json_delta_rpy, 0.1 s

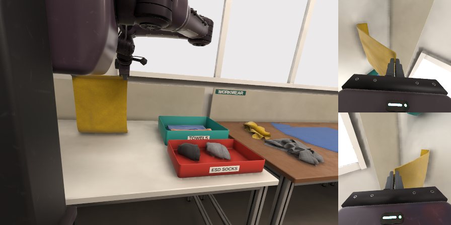R 526 -132 1168, 78 4 -62, -63 1 -78, 3. L 531 118 1167, 72 -35 -59, 63 -2 78, 3. Base. Camera -341 -193 1191, 95 -21 -23, -20 -98 7

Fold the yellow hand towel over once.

{"right": {"position": {"x": -12.1, "y": -0.1, "z": -9.3}, "rotation": {"roll": 0.0, "pitch": 0.7, "yaw": 0.0}, "grip": 0.00}, "left": {"position": {"x": -12.8, "y": 0.2, "z": -9.6}, "rotation": {"roll": 0.0, "pitch": 1.0, "yaw": 0.0}, "grip": 0.00}}
